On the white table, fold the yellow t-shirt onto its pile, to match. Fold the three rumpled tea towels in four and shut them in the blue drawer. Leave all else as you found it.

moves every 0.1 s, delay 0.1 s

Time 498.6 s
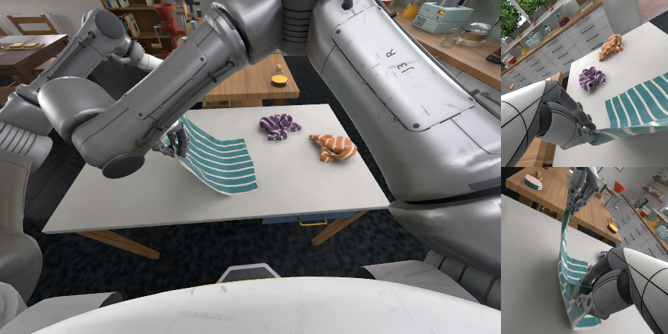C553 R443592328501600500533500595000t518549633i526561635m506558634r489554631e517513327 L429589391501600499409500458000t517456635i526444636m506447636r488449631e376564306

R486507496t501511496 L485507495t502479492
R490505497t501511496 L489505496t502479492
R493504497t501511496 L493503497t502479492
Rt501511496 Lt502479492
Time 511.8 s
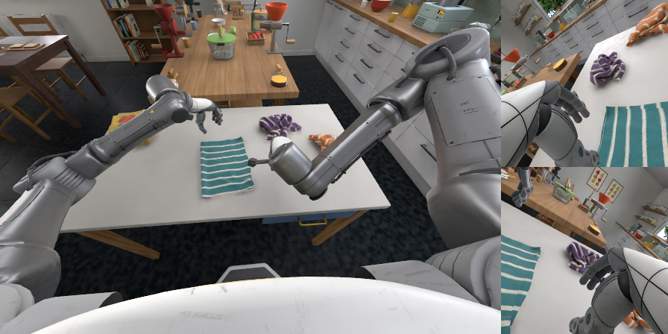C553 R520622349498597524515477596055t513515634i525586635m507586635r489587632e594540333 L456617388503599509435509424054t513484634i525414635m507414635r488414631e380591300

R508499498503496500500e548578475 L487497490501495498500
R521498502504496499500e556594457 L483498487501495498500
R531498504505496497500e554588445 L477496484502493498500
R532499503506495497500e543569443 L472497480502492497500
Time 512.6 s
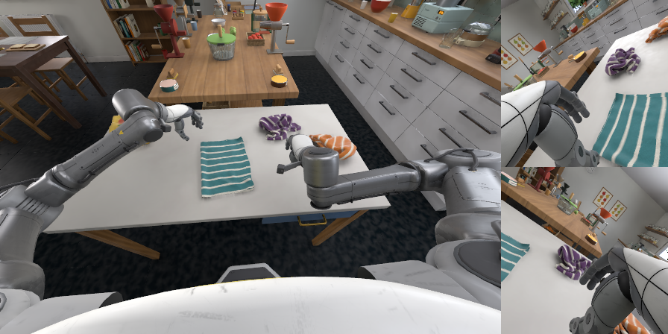C553 R536620351500595533501467595055t513515634i525586635m507586635r489587632e624584305 L440615378508598515450518415054t513484634i525414635m507414635r488414631e368594285

R500500500501500500500 L500499500500500500500
R500500499
L500499498
B499500500
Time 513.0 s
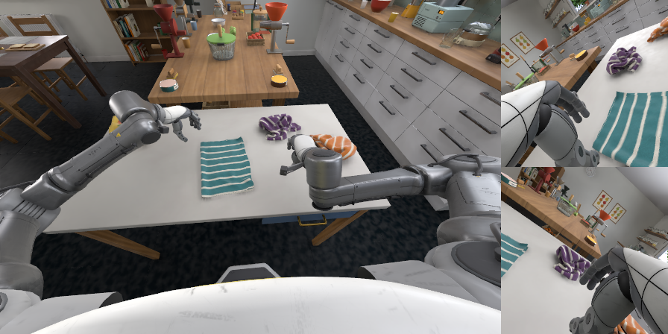C553 R537621352500594534500466594055t513515634i525586635m507586635r489587632e625585302 L439616378509598515450518415054t513484634i525414635m507414635r488414631e367594283

B491497500
B478491500
B464486500
B453482500
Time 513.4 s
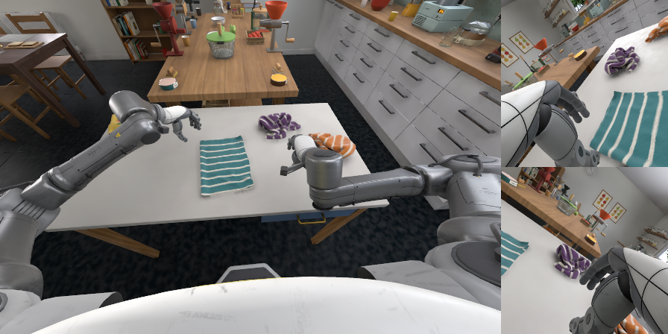C554 R538621350501594533500467594055t513515634i525586635m507586635r489587632e628585298 L439616377509598515450517415054t513484634i525414635m507414635r488414631e369594279

B447480500
B447480500
B452482500
B461485500
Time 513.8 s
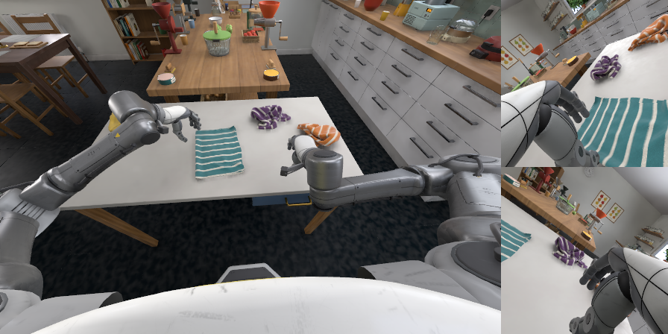C553 R537621352500594534500466594055t513515634i525586635m507586635r489587632e625585303 L439615378508598516450518415054t513484634i525414635m507414635r488414631e367594284

B474490500
B489496500
hold
hold
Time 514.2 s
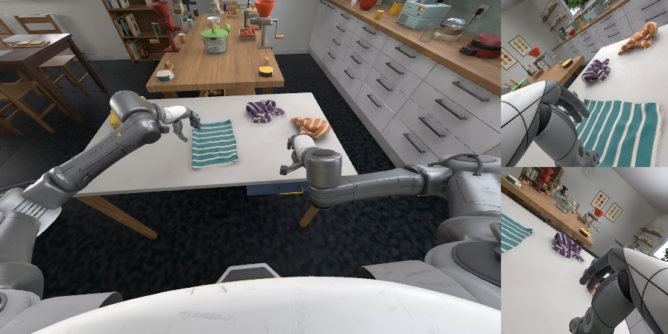C553 R537621353500594534500466594055t513515634i525586635m507586635r489587632e624585304 L439615379508598516450518415054t513484634i525414635m507414635r488414631e367595285

R504506494500499500500t501504500r500498500 B500500500
R510513485501498500500t501509499i500497500m500499500
R515521481501497500500t500502500i500499500
R516528481500496500500t500503500i500498500
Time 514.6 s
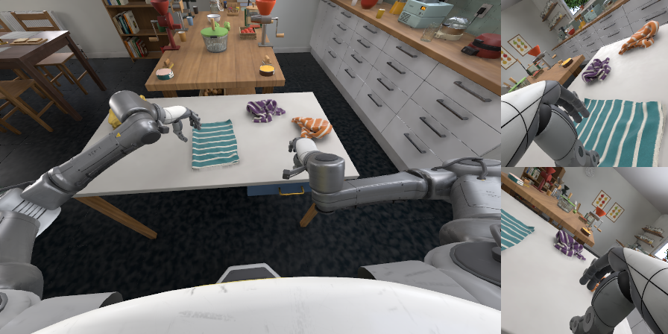C553 R540625349500594534498466594048t514521634i525585635m507586635r489585632e629587296 L439615378509598515450518415054t513484634i525414635m507414635r488414631e367594283

R514533482499496500500t499497500m500498500
R512534482500496500500e513504475
R509534480503497500500e509509477
R507536479505498501500e505516476
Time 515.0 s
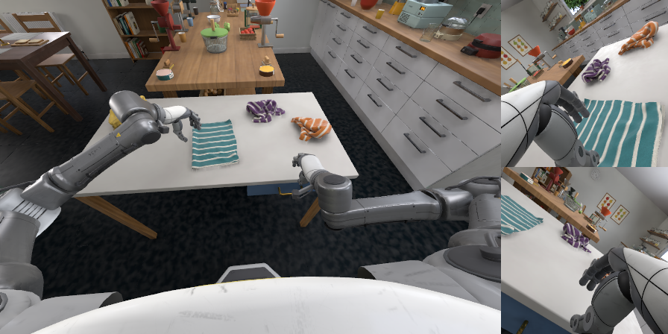C553 R545639341498594535493465594049t513519634i525584635m507584635r489585632e635590285 L439616378509598515450518415054t513484634i525414635m507414635r488414631e367594283

R505537480508499501500e501523476
R504536482511499501500e498525476
R502532485513500501500e495525479
R501528488514500502500e493524482
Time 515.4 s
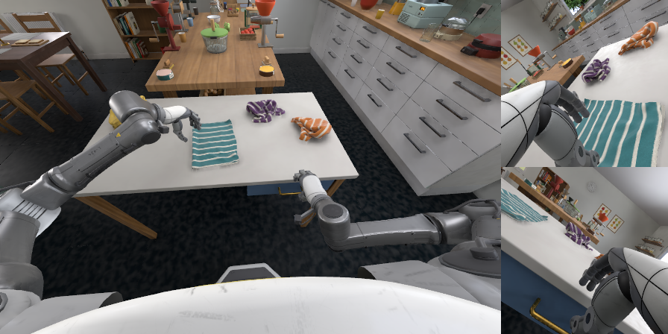C553 R547652335497589545492455589049t513518634i525584635m507583635r489585632e635597277 L439615378509598515450518415054t513484634i525414635m507414635r488414631e367594284

R500525489515500502500e492523485
R501523490515500502500
R501520491515500501500
R500519492514500501500
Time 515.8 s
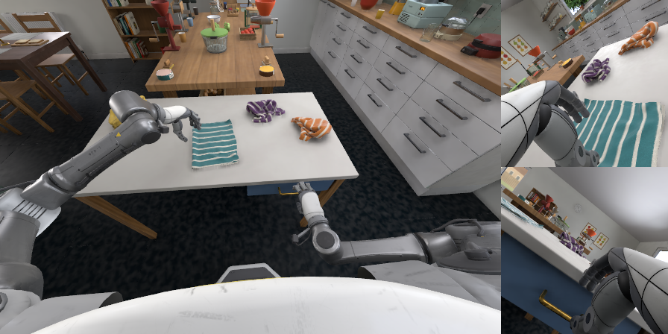C553 R547664330494575565493434575049t513518634i525584635m507583635r489585632e631609268 L439615378509598515450518415054t513484634i525414635m507414635r488414631e367594284

R500515494513500501500
R500511496512500501500
R500506497510500501500
R500504498507500501500
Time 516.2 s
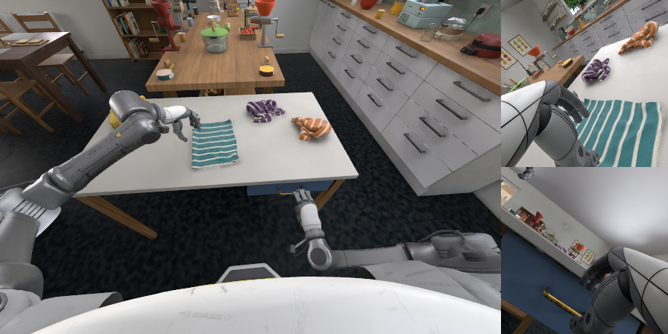C553 R547670329493561579494421561049t513518634i525584635m507583635r489585632e626616266 L439615378509598515450518415054t513484634i525414635m507414635r488414631e367594284

hold
hold
hold
hold
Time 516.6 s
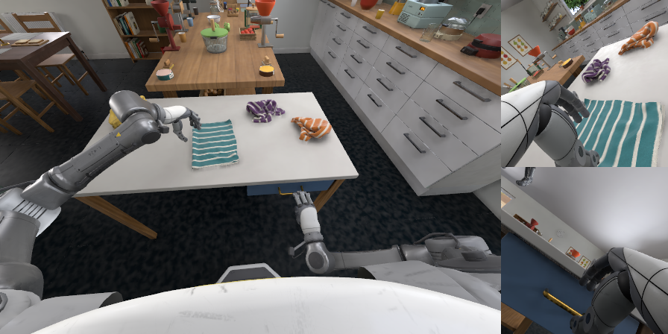C553 R547670329493558581495418558049t513518634i525584635m507583635r489585632e625617266 L439615378509598515450518415054t513484634i525414635m507414635r488414631e367594284

R500501503t500502500i500498500m500499500r500498500
R499503507t501505500i500495500m500495500r500494500
R498506511
R498508514t501504500i500495500m500495500r500495499e493502511
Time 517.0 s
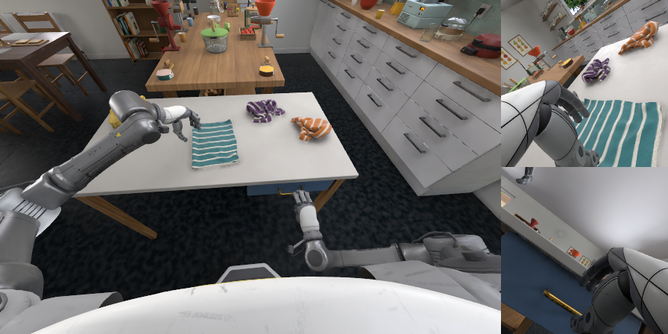C553 R547672332493558581495418558042t514522634i525580635m507580635r489580632e624618267 L439615378509598515450518415054t513484634i525414635m507414635r488414631e367594284

R498508515t500501500i500499500m499500500
R498507515501500500500t500506499i500496499m500499500r500498500
R498507515t500501500i500499500m500499500
R499507515t500503500i500498500
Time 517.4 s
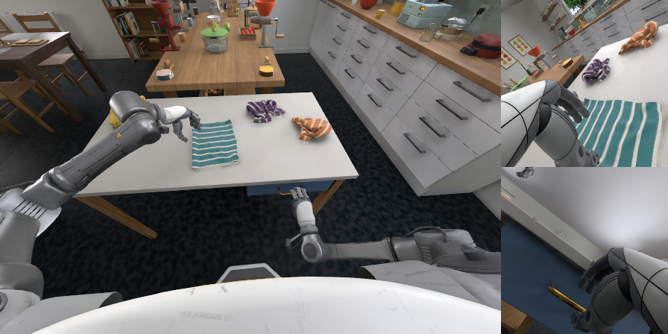C553 R546676339493557582495418557035t515526634i525576635m507578635r489577631e621619271 L439616378509598515450518415054t513484634i525414635m507414635r488414631e367595284

R499507514t500508499i500495500m500497500
R498506512t500501500i500499500m500499500
R498505509t500497500i500502500
R499503506t499495501m500501500
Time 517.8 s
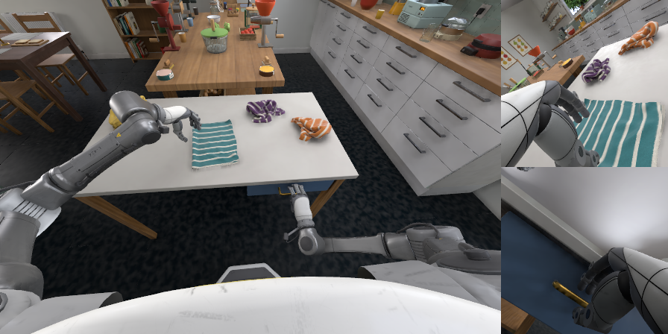C553 R546678344493557582495418557030t515529633i525574635m507576635r489577632e619620273 L439616378509598515450518415054t513484634i525414635m507414635r488414631e367595284

R500501502
hold
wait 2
Rt501504500i500497500m500497500r500496500
R500499500t501506500i500496500m500495500r500494500
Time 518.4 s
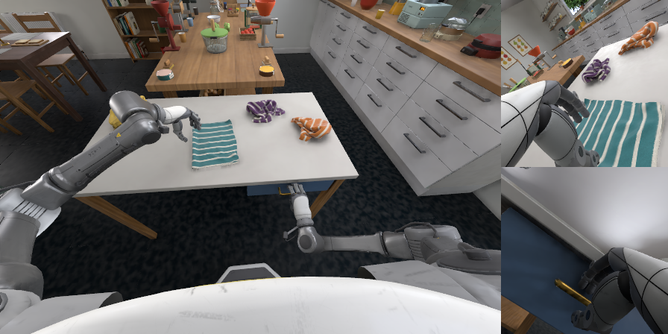C553 R546679345493557582495418557034t514526634i525576635m507576635r489576632e618621273 L439616378509598515450518415054t513484634i525414635m507414635r488414631e367595284

Ri500496500
Rt501505500i500496500m500495500r500494500
Rt501504500i500496500m500495500r500494500
Rt501504500i500496500m500495500r500494500
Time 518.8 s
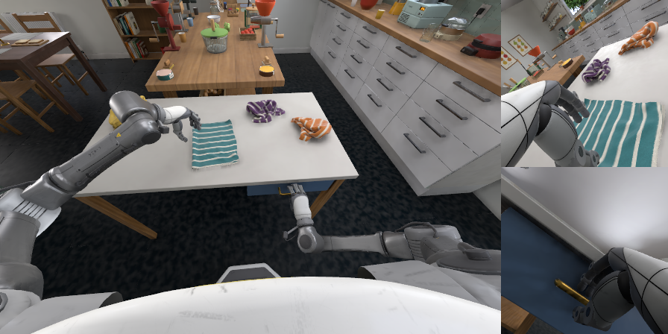C553 R546679345493557582495418557022t516532634i525571635m507569635r489568632e618621273 L439616378509598515450518415054t513484634i525414635m507414635r488414631e367595284

Rt501504500i500496500m500495500r500494500
Rt501504500i500496500m500495500r500494500
Rt501504500i500496500m500495500r500494500
Rt501504500i500496500m500495500r500494500
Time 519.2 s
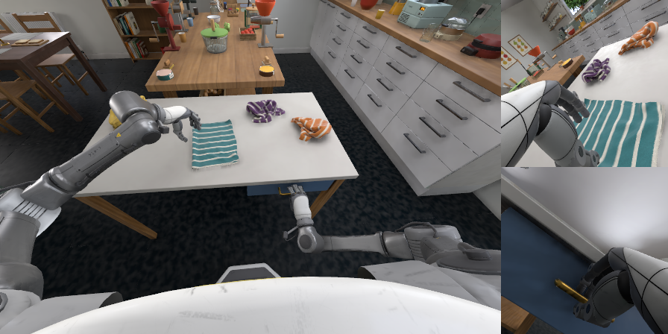C553 R545679345493557582495418557013t516536634i525566635m507564635r489562632e618621273 L439616378509598515450518415054t513484634i525414635m507414635r488414631e367595284

Rt500499500i500496500m500495500r500494500
Ri500496500m500495500
Ri500495500m500495500
Ri500495500m500496500r500499499
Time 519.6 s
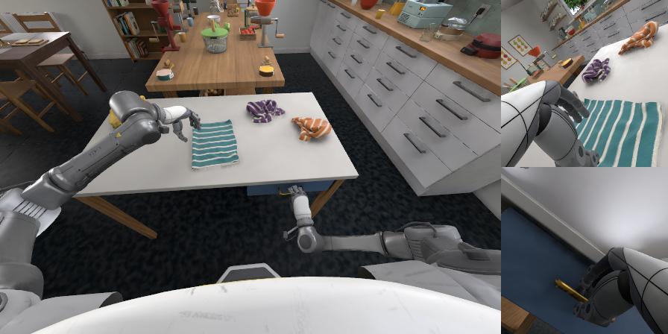C553 R545679345493557582495418557007t516536634i525561635m507557635r489556632e618621273 L439616378509598515450518415054t513484634i525414635m507414635r488414631e367595284

Ri500495500
Rt500503500i500499500
Rt502516496i499494497m500496498r500498499
Rt503528489i497487494m499493496r500496498
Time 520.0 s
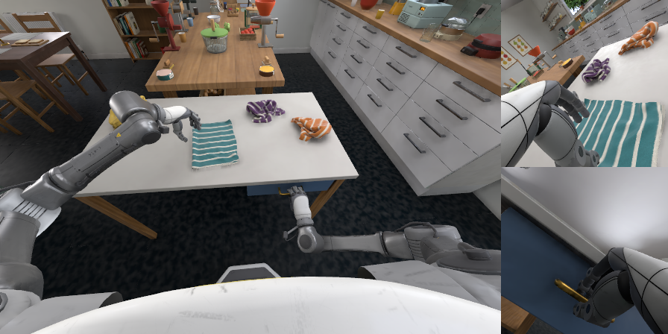C553 R545679345493557582495418557001t516538634i525556635m507554635r489556631e618621273 L439616378509598515450518415054t513484634i525414635m507414635r488414631e367595284

R500499499t504535484i497483492m499490495r500495498
Rt504532485i497486493m499492496r500494497
Rt503530486i499485493
Rt503530485i502485493
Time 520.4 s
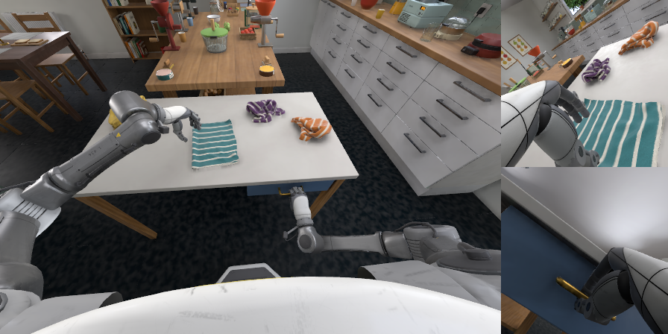C553 R546680345493557582495418557000t517542633i520553633m505550633r489554631e618621273 L439616378509598515450517415054t513484634i525414635m507414635r488414631e367594283

Rt503530485
Rt503531485i496487493
Rt502530486i495488494r500497499
Rt502530486m500494497
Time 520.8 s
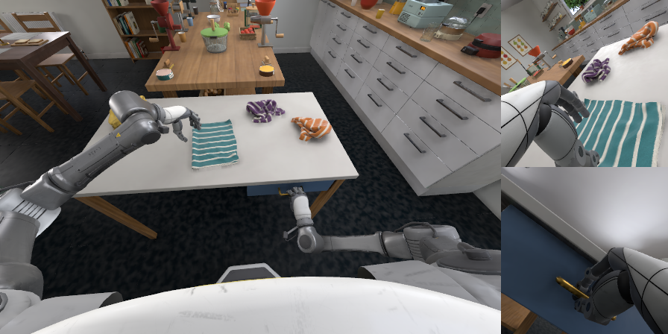C553 R546680345493557582495418557000t517543633i526552633m505549633r489553630e618621273 L439616378509598515450517415054t513484634i525414635m507414635r488414631e367594283

Rt502530485i495488494
Rt502531485i501485493r500497499
Rt502531485
Rt502531485
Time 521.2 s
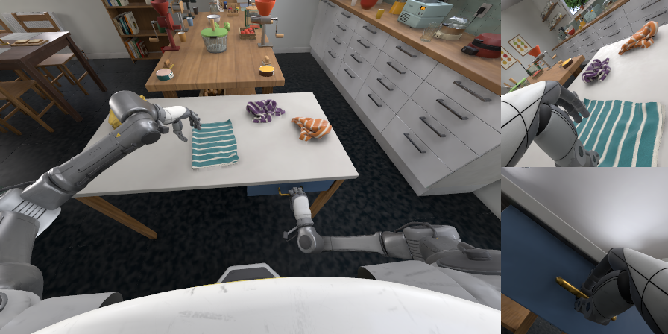C553 R545680345493557582495418557000t517542633i521552633m505548633r489553631e618621273 L439616378509598515450517415054t513484634i525414635m507414635r488414631e367594283

Rt502531485r501497499
Rt502531485
Rt502531485
R499496496t504532485r500497498
R500496492t504532485
R500496487t504532485
R501496482500500500500t504532485
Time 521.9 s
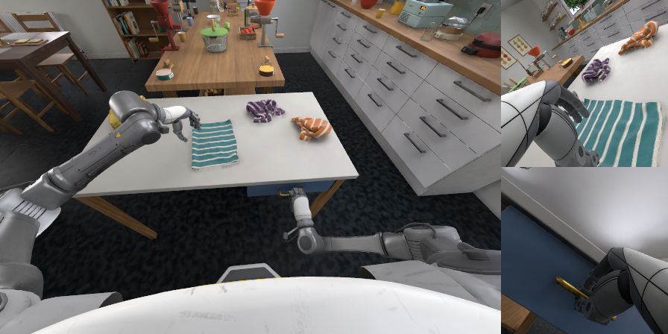C553 R546680343493557582495418557000t517542633i521552634m505549633r489553630e618621272 L439616377509598515450517415054t513484634i525414635m507414635r488414631e367594283

R501496480501499500500t504532485
R501497479t504532485
R501497480t504532484
R502497479t504532484
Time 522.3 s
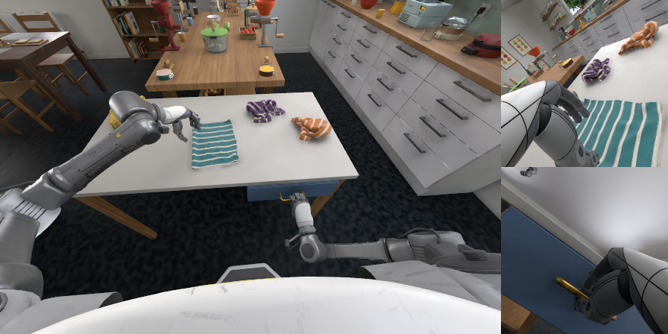C553 R546680337492556583495417556000t517542633i521552634m505549633r489553630e619621269 L439616378509598515450517415054t513484634i525414635m507414635r488414631e367594283

R502497479t504532484
R502497479t504532484
R502497479t504532484
R502497480t504532485m500494497
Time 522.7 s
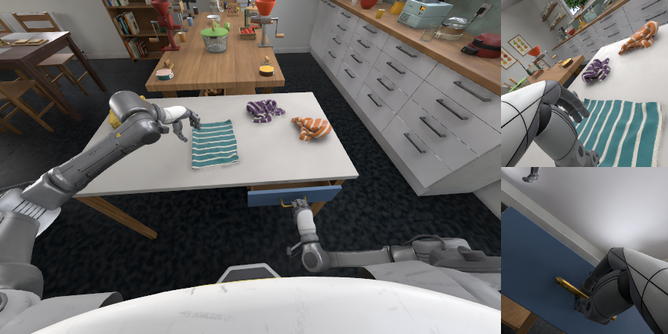C553 R547680329492556582495417556000t517542633i521552634m505549633r489553630e621622264 L439616378509598515450517415054t513484634i525414635m507414635r488414631e367594283

R502497480500501500500t504532485
R502497479t504532484
R502497479t504532484
R502498480t504532484
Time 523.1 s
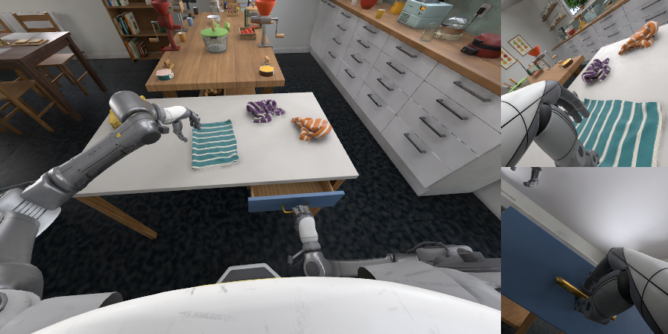C553 R547680322492556583495417556000t517542633i521552634m504548633r489553630e621622261 L439616378509598515450518415054t513484634i525414635m507414635r488414631e367594283

R502498480t504532484
R502498479t504532484
R503498479500500500500t504532484r500497499
R503498479t504532484
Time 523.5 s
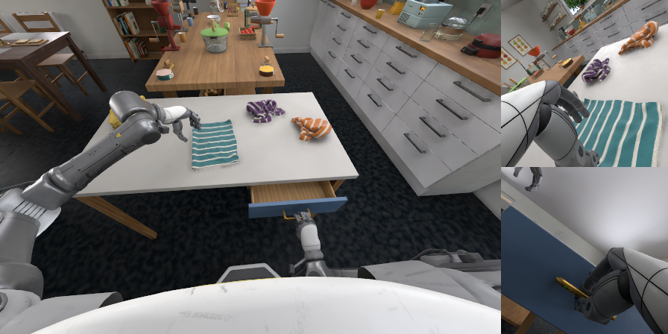C553 R548680314492556583495417555000t517543633i521552634m504548633r489553630e622623256 L439616378509598515450518415054t513484634i525414635m507414635r488414631e367595283

R503498480t504532484
R503498479t504532484
R503498480t504532484
R503498481t504532484r500496498
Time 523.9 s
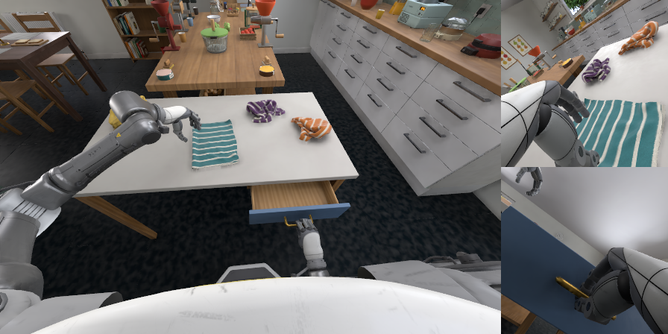C553 R549680307492555583495417555000t517543633i521552634m504548633r489553631e623623252 L439616378509598515450518415054t513484634i525414635m507414635r488414631e367595283

R502498484t504532484
R502498487t504532484
R502498491t504532484
Rt504532484
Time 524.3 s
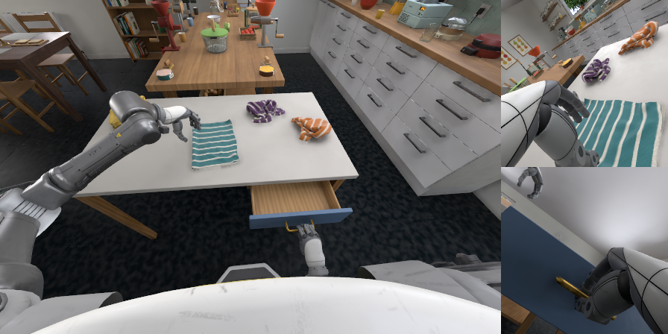C553 R549680304492555583495417555000t517543633i521552634m504548633r489553631e623623250 L439616378509598515450518415054t513484634i525414635m507414635r488414631e367595284

Rt504532484
Rt504532484
Rt504532484
R502498495t504532484
R502498493t504532484
R502498491t504532484
R502498490t504532484
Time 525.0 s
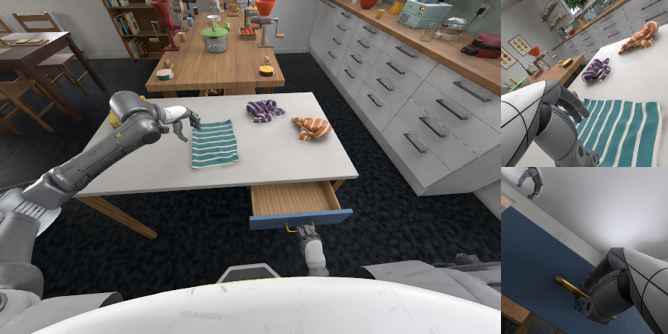C553 R549680302492555583495417555000t517543633i521552634m504548633r489553631e623623249 L439616378509598515450518415054t513484634i525414635m507414635r488414631e367595284

R502498491t504532484
R502498491t504532484
R502498491t504532484
R502498491t504532484
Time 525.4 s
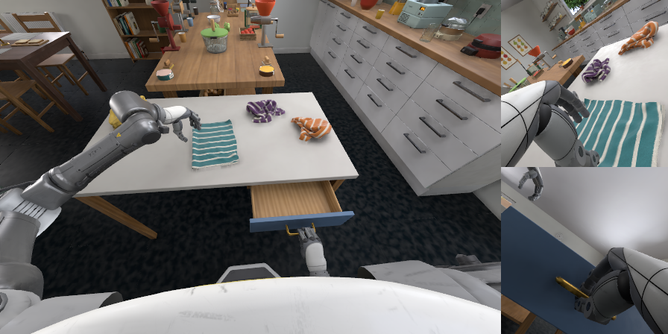C553 R549680300492555583495417555000t517543633i521552634m504548633r489553631e624623247 L439616378509598515450518415054t513484634i525414635m507414635r488414631e367595284

R502498491t504532484
R502498490t504532484
R503498490t504532484
R502498490t504532484
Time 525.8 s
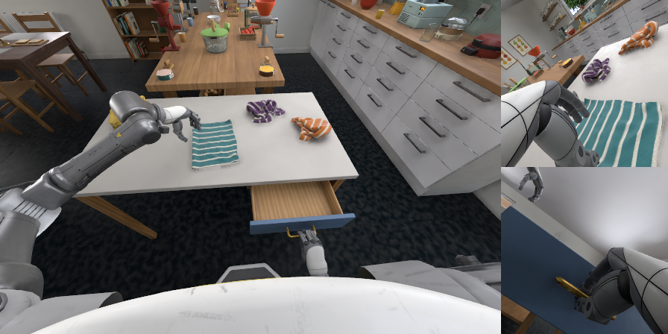C553 R549680297492555583495417555000t517543633i521552634m504548633r489553631e624623246 L439616378509598515450518415054t513484634i525414635m507414635r488414631e367595284

R502498491t504532484
R502498491t504532484
R502498491t504532484
R502498490t504532484
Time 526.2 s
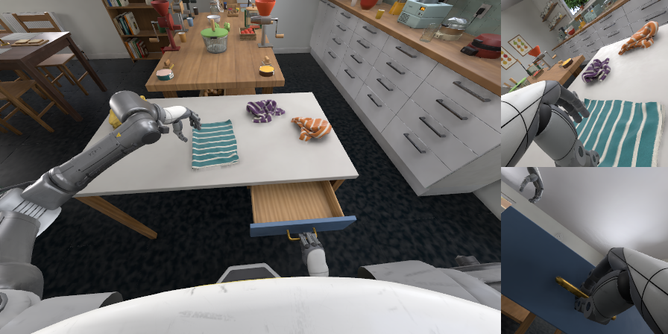C553 R550680295492555583495417555000t517543633i521552634m504548633r489553631e624623245 L439616378509598515450518415054t513484634i525414635m507414635r488414631e367595284

R503498490t504532484
R502498490t504532484
R502498491t504532484
R502498491t504532484
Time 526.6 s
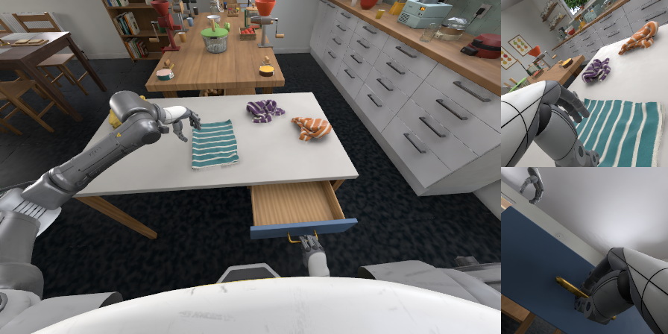C553 R550680293492555583495417555000t517543633i521552634m504548633r489553631e624623243 L439616378509598515450518415054t513484634i525414635m507414635r488414631e367595284

R502498490t504532484
R503498490t504532484
R502498490500501500500t504532484
R502498491t504532484
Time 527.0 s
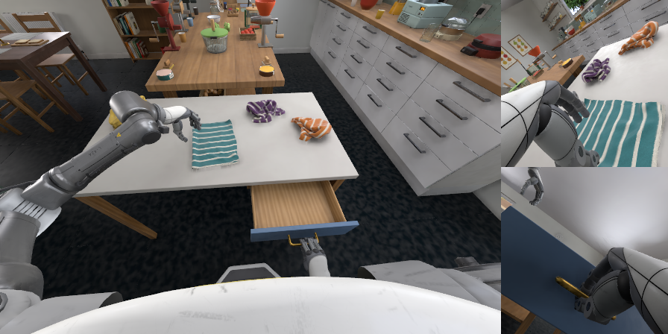C553 R550680290492555583495417555000t517543633i521552634m504548633r489552631e624623242 L439616378509598515450518415054t513484634i525414635m507414635r488414631e367595284

R502498491t504532484
R503498490t504532484
R502498490t504532484
R502498490t504532484
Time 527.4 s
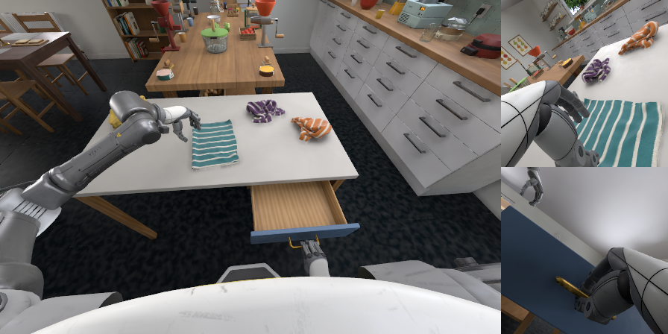C553 R550680288493555583496416555000t517543633i521552634m504548633r489553631e624623240 L439616378509598515450518415054t513484634i525414635m507414635r488414631e367595284

R502498490t504532484
R502498490t504532484
R502498491t504532484
R502498491t504532484
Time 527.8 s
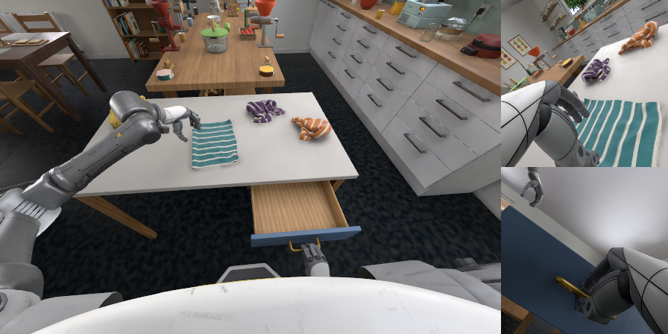C553 R550680285493555583496416555000t517543633i521552634m504548633r489553631e623623239 L439616378509598515450518415054t513484634i525414635m507414635r488414631e367595284

R502498491t504532484
R502498490t504532484
R502498490t504532484
R503498490t504532484
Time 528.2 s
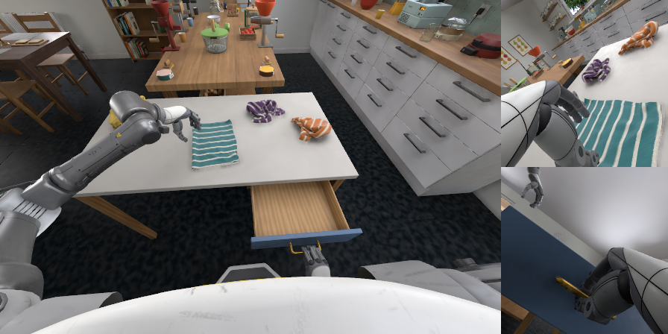C553 R551680283493555583496416555000t517543633i521552634m504548633r489553631e623623237 L439616378509598515450518415054t513484634i525414635m507414635r488414631e367595284

R503498491t504532484
R502498491t504532484
R502498491t504532484
R503498490t504532484
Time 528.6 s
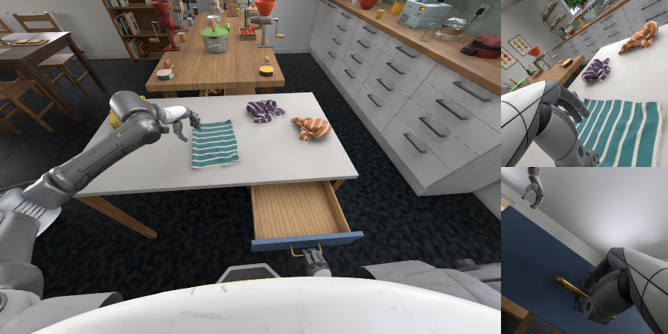C553 R551680280493555583496416555000t517543633i521552634m504548633r489553631e623623236 L439616378509598515450518415054t513484634i525414635m507414635r488414631e367595284

R502498490t504532484
R502498490t504532484
R503498491t504532484
R502498490501501500500t504532484
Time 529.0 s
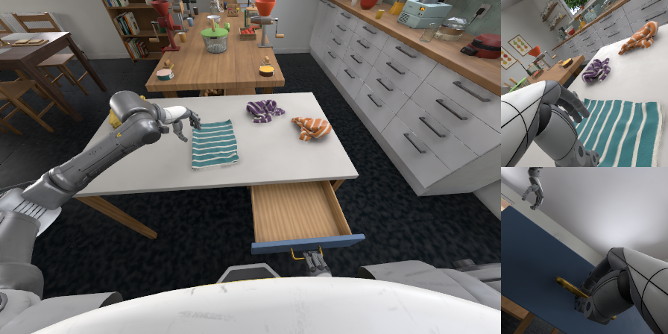C553 R551680278493555583496416555000t517543633i521552634m504548633r489553631e623623235 L439616378509598515450518415054t513484634i525414635m507414635r488414631e367595284

R502498490t504532484
R502498490t504532484
R502498491t504532484
R502498491t504532484
